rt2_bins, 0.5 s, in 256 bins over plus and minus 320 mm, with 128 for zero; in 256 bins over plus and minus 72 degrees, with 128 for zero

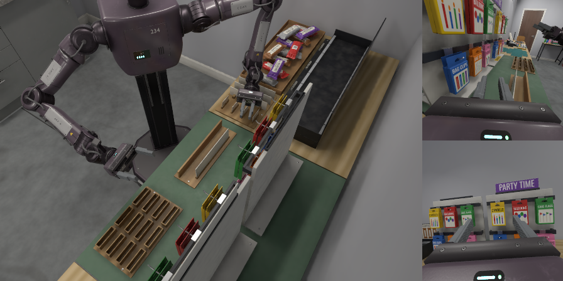R 609 -139 325, 67 68 29, 71 -70 0, 90. L 405 321 170, 82 -55 -16, -55 -83 1, 26. Base. Camera 1157 -93 1153, -56 19 -81, 33 94 0

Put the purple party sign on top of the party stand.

0 128 128 128 128 128 128 47 122 102 109 153 162 101 195 128 128 128
